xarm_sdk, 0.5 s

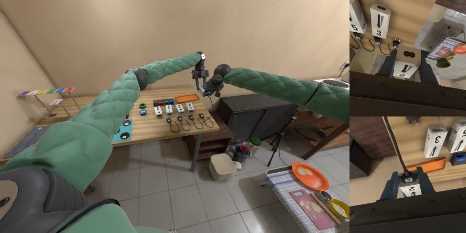R 886 104 153, 40 30 -87, -59 81 1, 37. L 967 162 154, -40 -30 -87, 59 -81 0, 44. Camera 146 34 547, 71 30 -64, 39 -92 0
right.set_servo_cartesian([885.7, 103.7, 153.0, 179.6, 29.9, -143.9])
right.set_gripper_position(288)
left.set_servo_cartesian([966.6, 162.0, 153.8, 179.8, 29.8, 36.2])
left.set_gripper_position(341)

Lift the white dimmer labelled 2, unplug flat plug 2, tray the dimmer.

right.set_servo_cartesian([885.4, 103.6, 152.8, 179.6, 29.9, -143.9])
right.set_gripper_position(7)
left.set_servo_cartesian([966.7, 162.1, 154.0, 179.8, 29.9, 36.2])
left.set_gripper_position(264)
